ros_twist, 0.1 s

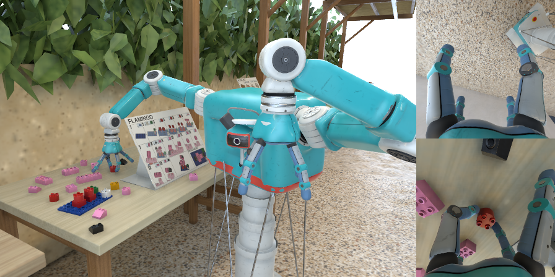R 390 -521 16, -1 0 -100, -18 98 0, 35, tips 0 -24 123, 96 0 109, 0 25 123, -94 0 111. L 403 432 274, 0 0 -100, 0 -100 0, 126, tips 0 73 123, 73 0 123, 0 -73 123, -73 0 123. Base. Camera 813 800 482, -56 -79 -24, -82 58 1

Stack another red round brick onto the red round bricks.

right_twist: {linear: {x: 0.000, y: 0.000, z: 0.000}, angular: {x: 0.00, y: 0.00, z: 0.00}}
right_gripper: {position: 0.026}
right_thumb: {thumb_x: 0.000, thumb_y: 0.011, thumb_z: -0.001}
right_index: {index_x: 0.010, index_y: 0.000, index_z: -0.006}
right_middle: {middle_x: 0.000, middle_y: -0.011, middle_z: -0.001}
right_ring: {ring_x: 0.000, ring_y: 0.000, ring_z: 0.000}
left_twist: {linear: {x: 0.000, y: 0.000, z: 0.000}, angular: {x: 0.00, y: 0.00, z: 0.00}}
left_gripper: {position: 0.126}
left_thumb: {thumb_x: 0.000, thumb_y: 0.000, thumb_z: 0.000}
left_index: {index_x: 0.000, index_y: 0.000, index_z: 0.000}
left_middle: {middle_x: 0.000, middle_y: 0.000, middle_z: 0.000}
left_ring: {ring_x: 0.000, ring_y: 0.000, ring_z: 0.000}
cmd_vel: {linear: {x: 0.000, y: 0.000}, angular: {z: 0.00}}
